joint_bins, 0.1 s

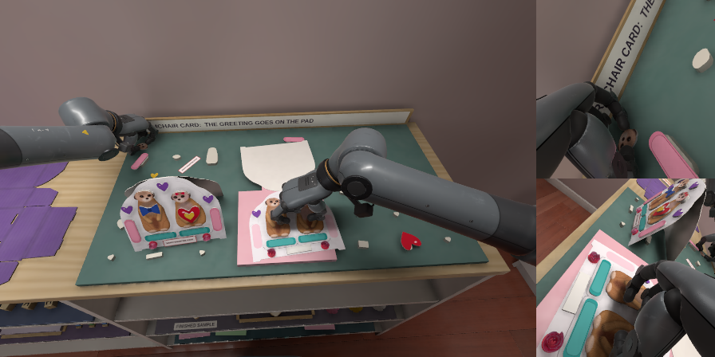R joints 35 60 -49 129 76 -63 -22, 430 -71 35, 0 -6 -100, 6 100 -6, 22, tips 17 20 108, 26 73 109, 6 44 75, -13 40 67. L joints 76 70 -107 84 64 -16 27, 694 369 13, 13 20 -97, -90 43 -3, 10, tips 17 -27 108, 25 -63 109, 6 -45 65, -13 -42 58. Torso joints 655. Base. Camera 126 -1 554, 63 0 -77, -1 -100 0

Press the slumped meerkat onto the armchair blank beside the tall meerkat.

130 127 129 124 134 127 120 74 128 128 128 128 128 128 128 128 128 128 128 128 128 128 128 128 128 128 128 0 128 128 128 128 128 128 128 128 128 128 128 128 128 128 128 128
